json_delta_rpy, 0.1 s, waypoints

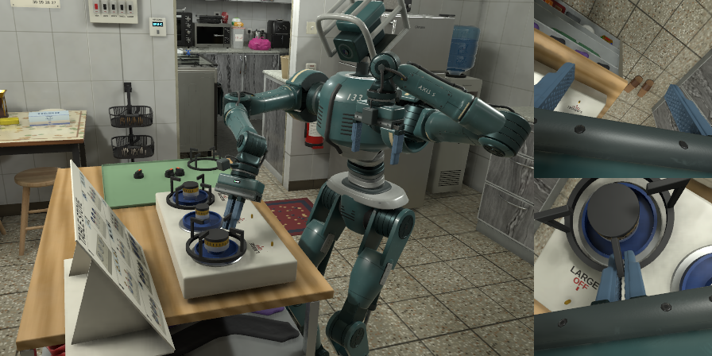R 597 112 115, 47 23 -85, 44 -90 0, 6. L 290 284 297, 0 0 -100, 1 100 0, 110. Base. Camera 1191 970 632, -60 -72 -35, -78 62 4

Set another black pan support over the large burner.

{"right": {"position": {"x": 0.0, "y": -0.1, "z": -7.8}, "rotation": {"roll": 0.1, "pitch": -0.3, "yaw": 0.0}, "grip": 0.00}, "left": {"position": {"x": 0.2, "y": -0.9, "z": 0.0}, "rotation": {"roll": -0.4, "pitch": 0.1, "yaw": 0.4}}, "base": {"forward": -0.2, "left": -0.5, "turn_left": 0.0}}
